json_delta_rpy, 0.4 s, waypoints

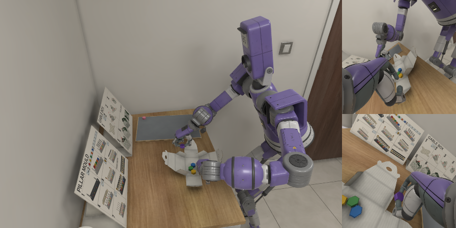R 496 7 76, 1 0 -100, 99 -13 1, 11, tips 17 29 106, 18 65 108, 7 45 63, -10 43 56. L 435 280 117, -1 -14 -99, 4 99 -14, 10, tips 18 -29 106, 18 -65 108, 6 -43 74, -10 -40 66. Base. Camera 669 1012 948, -10 -84 -54, -99 13 -3

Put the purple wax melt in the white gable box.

{"right": {"position": {"x": -33.6, "y": 50.9, "z": -26.0}, "rotation": {"roll": 0.3, "pitch": 0.3, "yaw": -0.4}, "grip": 0.00, "thumb": {"thumb_x": 0.0, "thumb_y": 4.1, "thumb_z": -1.7}, "index": {"index_x": 1.0, "index_y": -6.2, "index_z": -3.0}, "middle": {"middle_x": 0.0, "middle_y": 0.0, "middle_z": -0.1}, "ring": {"ring_x": 0.0, "ring_y": 0.0, "ring_z": -0.1}}, "left": {"position": {"x": 0.2, "y": 0.3, "z": 0.5}, "rotation": {"roll": 0.1, "pitch": -0.1, "yaw": 0.5}, "grip": 0.12, "thumb": {"thumb_x": 0.0, "thumb_y": 0.1, "thumb_z": 0.0}, "index": {"index_x": 0.0, "index_y": 0.1, "index_z": -0.1}, "middle": {"middle_x": 0.0, "middle_y": -0.1, "middle_z": 0.2}, "ring": {"ring_x": 0.0, "ring_y": 0.0, "ring_z": 0.1}}, "base": {"forward": -0.1, "left": 0.0, "turn_left": 0.0}}
